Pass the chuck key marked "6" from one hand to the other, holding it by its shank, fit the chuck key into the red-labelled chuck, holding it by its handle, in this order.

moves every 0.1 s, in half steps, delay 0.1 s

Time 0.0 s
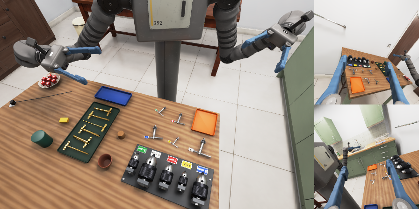C553 R441590371597507479478522405124e389630454 L587588372429507430431473567124e602649459

hold
Le514492520
Le534480552
Le555464579
Le564452592
Le566444592
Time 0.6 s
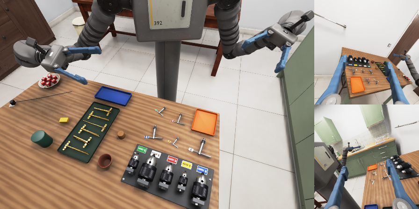C553 R441590371597507479478522405124e389630454 L587588371429507430431473567124e607646466

Le566436590
Le567428584
Le566420578
Le564414572
Le561408563
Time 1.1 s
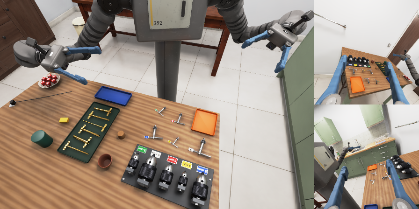C553 R441590371597507479478522405124e389630454 L587588372429508430431473568124e622631484

Le560404555
Le555402547
Le552402540
Le547402531
R502502498 L496502500500500500460e544406523
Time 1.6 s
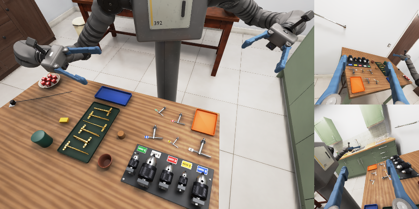C553 R441590371597507479478522405124e389630454 L588588372429507430431473568124e636610496

R515512488498496504500 L476522495498498500460e533428512
R535526476497492508500 L451546490496498500460e522462499
R553542462494488513500 L432574476498496496460e521488474
R566552453494486517500 L426590463501496492460e534496450
R570558448492486519500 L423598451503494488461e558478414
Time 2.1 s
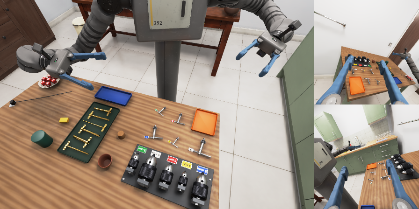C553 R447595366598511484482519403124e389629450 L579597369430507429430475567084e643597497

R570556448492486519500 L424598447506494487500
R555546458494488515500 L440576457508494487500
R537530472495492509500 L459550471505494489500
R524520483497496506500 L474530483505496491500
R520514486497498506500 L478524485505498493500
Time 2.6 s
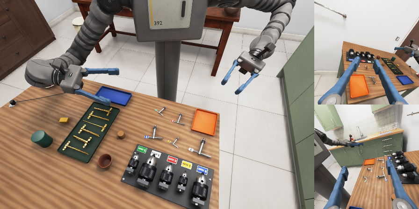C553 R459605357597521493490512401124e387627437 L566613360434515427425479563045e656589476

R518514486497498506500 L479522486505498494500
R516514486497498506500 L479522486505498494500e521458422
R515514488498498504500 L478522485e515466425
R517514488500496504500 L478522485503498494500e511472425
R517514488500496504500 L484522484503496494500
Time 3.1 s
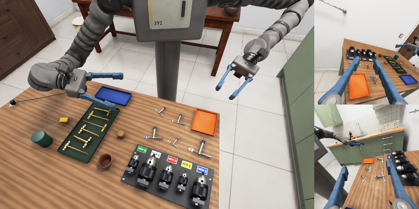C553 R463608354597525494491511401124e388627433 L561618357435520426424480562045e662578459

R518514486497496506500 L486522484505494493500
R518514486497496506500 L482522484505496493500
R520514486497496506500 L475522487505498493500
R518516486 L471520487505498494500
R518516486498498504500 L471520489505498494500
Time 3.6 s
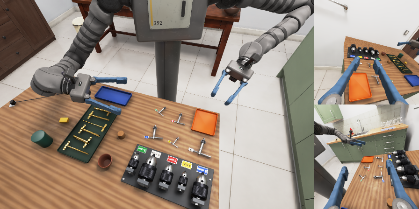C553 R467611351596528497495509401124e388626428 L557622353439525425421482559045e662581450

R520516486498496504500 L473520489507498493500
R520514486497496506500 L473522489507498493500
R531524477497494508500 L456532483509494489500
R546540463494490513500 L428550480514492483500e447616432
R564552451492486517500 L401564485519490478500e416648410
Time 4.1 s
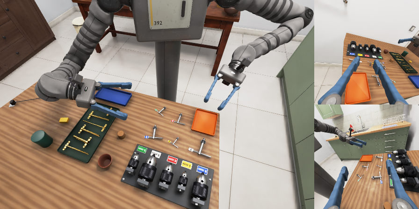C553 R472615348595532500498507400124e390626423 L549628350443532424418484555045e659591443

R571558446492484519500 L387574501523490472500
R572558448492484519500e550494417 L390574526526488469500
R570556448492486519500 L402576545528486467500
R564552451492488517500 L425572558528486465500
R555544458494490515500 L447566558528484465500
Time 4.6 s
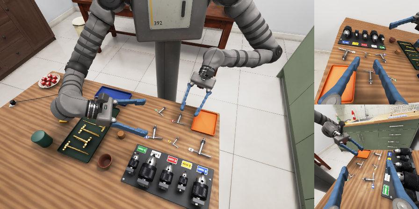C553 R487627336589544510510502400124e399624406 L527644353458555427411493545045e636623426

R538530470495492511500 L469548547521488472500
R520516484 L485528526
hold
L502504502502498498500
hold
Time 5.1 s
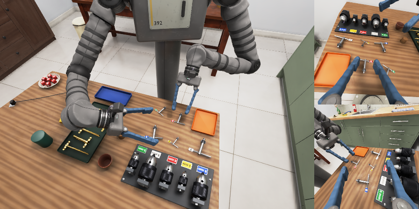C553 R494632332586550513514500401124e405622397 L522651361471567432408501540045e616638423

hold
L497526490498498502477
L496552479493498505500
L496564479
L498556486494500503500
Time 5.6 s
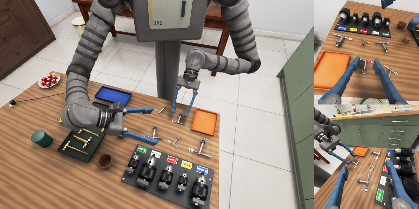C553 R494632331586550512514500401124e405622397 L521657359472566431408500538044e617638424

L499542492
L500532498
hold
L502510500
L502510500502500500490
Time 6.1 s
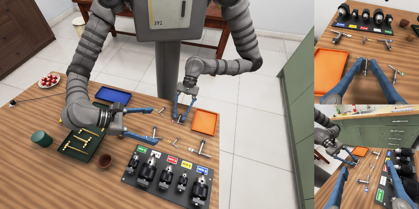C553 R494632332586550512514500401124e405622397 L521663357471564429408500538022e619637425

L502510500502500500490
L502510500502500498490
hold
hold
L500510500500500500487
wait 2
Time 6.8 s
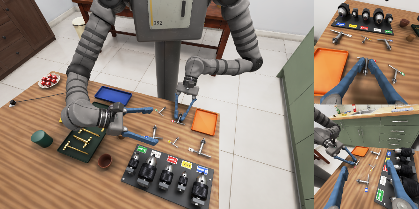C553 R494632332586550512514500401124e405622397 L521663357470564429408500538012e619636425

hold
hold
hold
hold
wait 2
R502498498514506500460 L497484494
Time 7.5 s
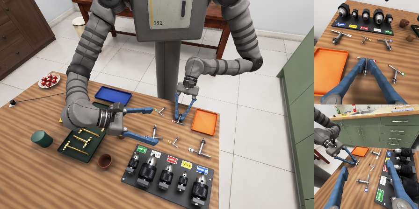C553 R494632332586550512514500401124e405622397 L521663357470563429408500538007e620636425

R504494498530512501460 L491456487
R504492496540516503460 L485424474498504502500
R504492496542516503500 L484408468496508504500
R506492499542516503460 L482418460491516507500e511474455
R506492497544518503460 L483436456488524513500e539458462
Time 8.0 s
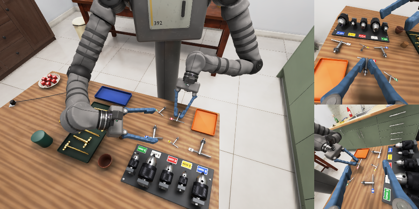C553 R494631331586548516505523403089e406622395 L518651353468562429409499541007e617636420

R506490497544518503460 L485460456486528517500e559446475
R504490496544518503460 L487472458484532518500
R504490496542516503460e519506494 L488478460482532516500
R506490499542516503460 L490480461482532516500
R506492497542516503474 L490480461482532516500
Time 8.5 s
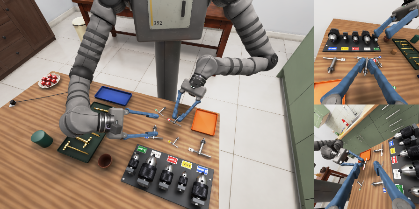C553 R495629330588544519492553416044e409622393 L515643344447551432420496559007e627626414

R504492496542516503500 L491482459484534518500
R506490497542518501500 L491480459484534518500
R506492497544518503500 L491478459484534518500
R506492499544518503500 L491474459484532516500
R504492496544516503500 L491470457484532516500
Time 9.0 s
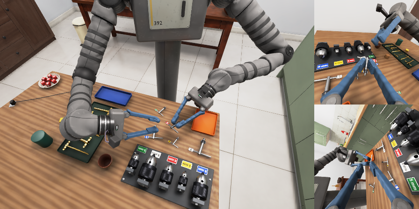C553 R497627330590539522481577439021e413623392 L513639335426535442437495577007e635614410

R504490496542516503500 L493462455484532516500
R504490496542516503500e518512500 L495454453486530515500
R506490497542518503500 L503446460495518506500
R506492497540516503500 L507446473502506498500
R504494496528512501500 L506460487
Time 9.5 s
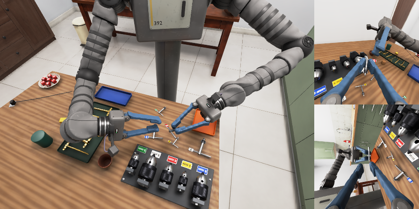C553 R498625329592534522474591469021e416625392 L511630326413523455454497589007e638597397

L502480496504498496500
hold
hold
hold
hold
R521504506496500504500 L500500500
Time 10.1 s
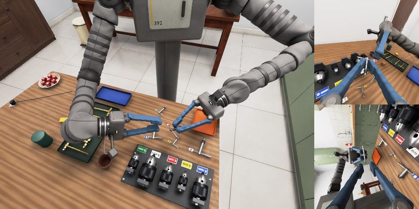C553 R498624329592532521472594479021e417626392 L512626325414526455453496588007e639590394

R541508513493502509500
R549512514493502509500
R539512510
R524508505
hold
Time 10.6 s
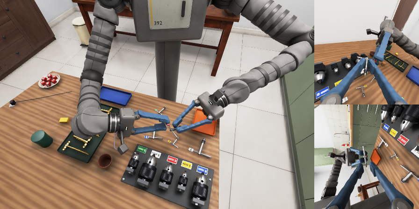C553 R505626331591537519468592476021e419628393 L512626325414526455453496588007e639590394

hold
R500500500500500500480
hold
hold
hold
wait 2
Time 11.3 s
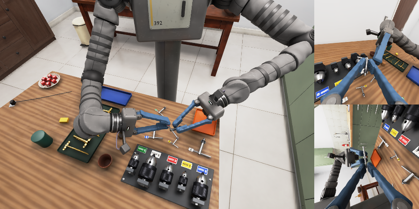C553 R506627331591537519468591476002e420628393 L512626325414526455453496588007e639590394

hold
hold
L500500500500500500510
L500500500500500500507
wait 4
L509490505
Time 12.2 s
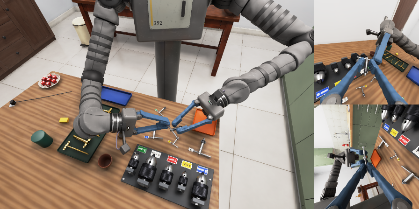C553 R506627331591537519468591476001e420628393 L512626325414525455453496588014e639591395

L528474517
R498502496493496505500 L548472518502496496500
R498504486484490514500 L560488505505486489500
R493504475475484521500 L558514486508478481540
R491504469473480527500 L550534469511474477540
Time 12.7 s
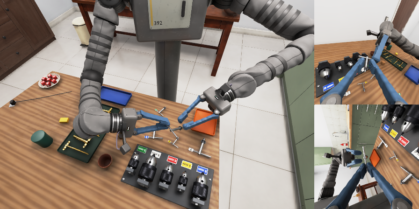C553 R506627330589540520466590472001e420626391 L519623327416528453450496587014e644586399

R492504467471480529500 L543546463513474475540
R492504467469480529500 L539548460513474477540e489516493
R490504467469480529500 L532538469508478481540e489516493
R489504469469480529500 L518524482505486489540
R490504467471480529500
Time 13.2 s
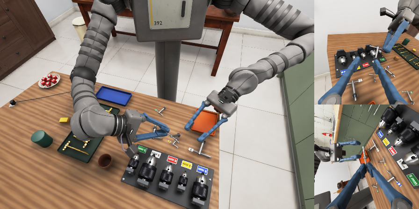C553 R505628323576562521455573448001e418613380 L528631320432545442435499576054e643587399

R490504467471480529500
R490502467469480529500
R490502467469480529500
R490502467469480529500
R490502465471480529500e515458476
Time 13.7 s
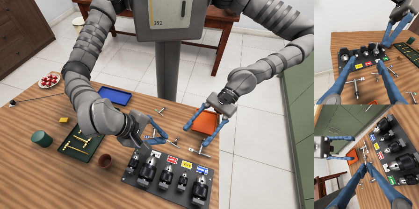C553 R502629316557581515452548427001e419601372 L529632319435547440432500574070e643587398

R490502465471480529500
R490502465469480529500
R490502465469478529500
R490502467469478527500
R491516471473482525500
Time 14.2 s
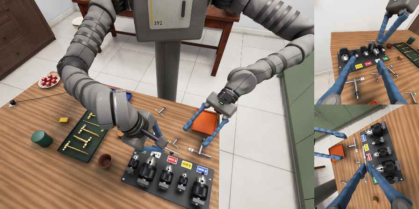C553 R500629308537593502457519412001e422591367 L529632319435547440432500574070e643587398

R495536475478486520500
R496542483486490513500
R497530492
R498512496498498502500
hold
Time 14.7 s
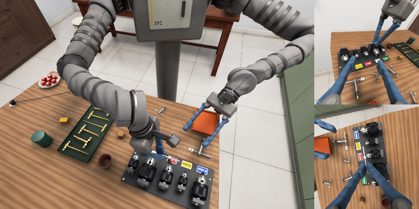C553 R499635304525597492465501406001e424590366 L529632319435547440432500574070e643587398

hold
hold
R497502490
R497504477500500498500
R497506475
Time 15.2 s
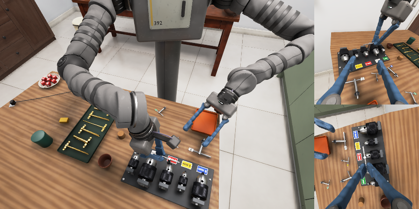C553 R499636302524597492466501406001e424590366 L529632319435547440432500574070e643587398

R498508482
R501508492498500498500
R500508498
hold
hold
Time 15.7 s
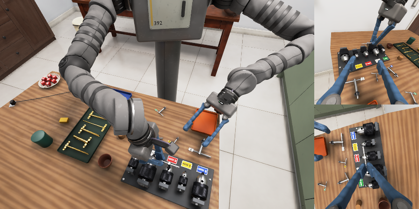C553 R498638300526596491466501406001e425590365 L529632319435547440432500574070e643587398

hold
R502502500
R502504498500500498500
R502506498
R500508500
R500508500
R500508500
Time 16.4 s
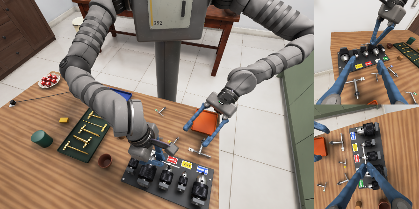C553 R499639299527596491466501406001e425591366 L529632319435547440432500574070e643587398

R500508500
R500510500
R500512500
R500514500
hold
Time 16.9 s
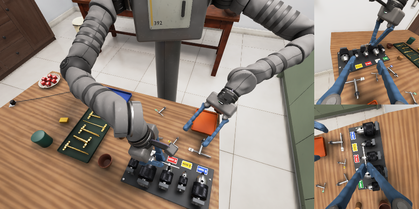C553 R499640299527596491466501406001e425592366 L529632319435547440432500574070e643587398

R500506500
hold
hold
R500492500
R498484500500500502500
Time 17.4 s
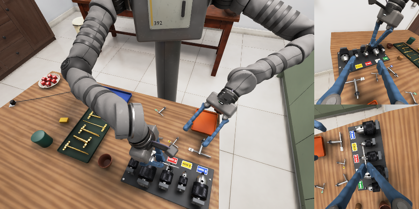C553 R499642299527596491466501406001e426593366 L529632319435547440432500574070e643587398

R498476500501500510500
R496476502502502520500
R498482502503502525500
R496490500502502520500e524456483
R496498500503502512500
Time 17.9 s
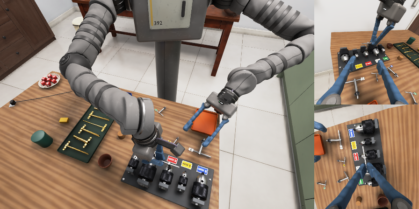C553 R498637300516598492465498406001e428587364 L529632319435547440432500574070e643587398

R498500500501500506500
R498502500
hold
hold
hold
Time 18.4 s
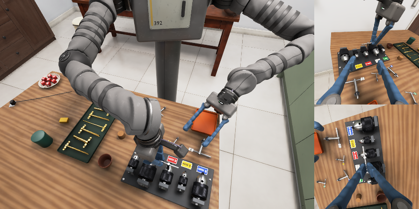C553 R498638300512599493465498406001e430583362 L529632319435547440432500574070e643587398

R502500500
R502502500498500498500
R502504500
R500506500
R500506500
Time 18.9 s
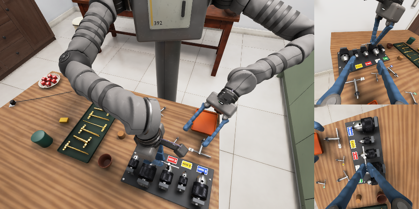C553 R498638299513599492465497406001e430584362 L529632319435547440432500574070e643587398

R500506500
R500506500
R500508500
R500508500
R500510500
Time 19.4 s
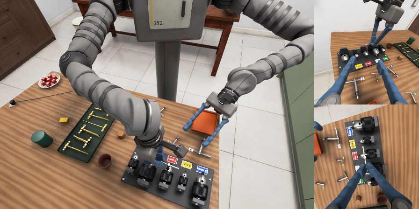C553 R498639299513599492465497406001e430584362 L529632319435547440432500574070e643587398

R500512500
R500512500
hold
hold
hold
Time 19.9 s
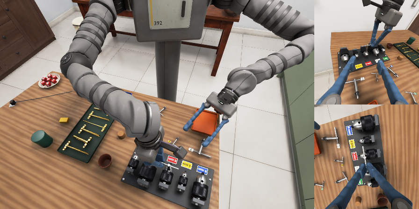C553 R498641299513599492465497406001e430586363 L529632319435547440432500574070e643587398

R500502500500500500518
hold
hold
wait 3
R500494500
R496472502
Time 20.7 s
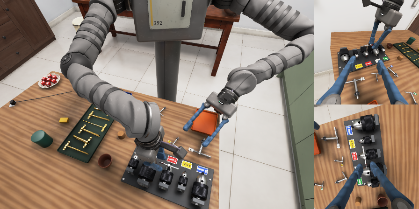C553 R498642299513599492465497406024e430586363 L529632319435547440432500574070e643587399

R494444503
R489416505
R489400509500500500540
R489392509500500500540
R487392507502500500540e493438493
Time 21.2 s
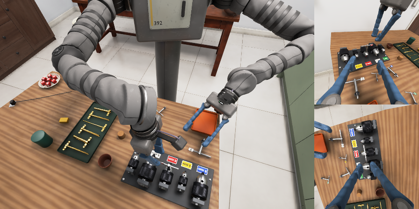C553 R496627300513599491465497406024e427578362 L529632319435547440432500574070e643587398

R491404505502500500540
R493422505502500500540
R496452504500500500533
hold
R500494500
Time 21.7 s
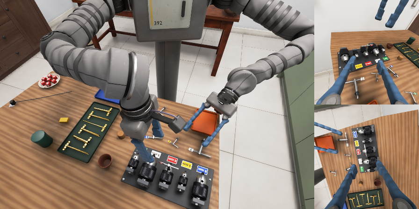C553 R494610302513599492465497406064e426567361 L529632319435547440432500574070e643587399

hold
hold
hold
hold
hold
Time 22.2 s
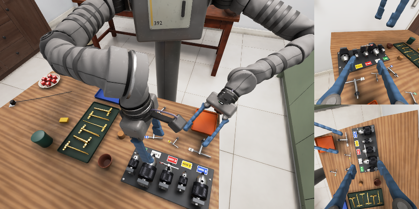C553 R494609302513599492465497406071e426567361 L529632319435547440432500574070e643587398

hold
hold
hold
hold
hold
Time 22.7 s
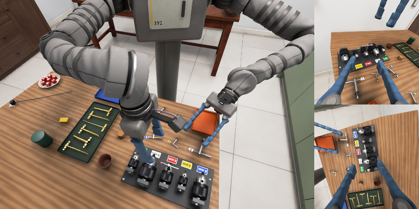C553 R494609302513599492465497406071e426567361 L529632319435547440432500574070e643587398

done
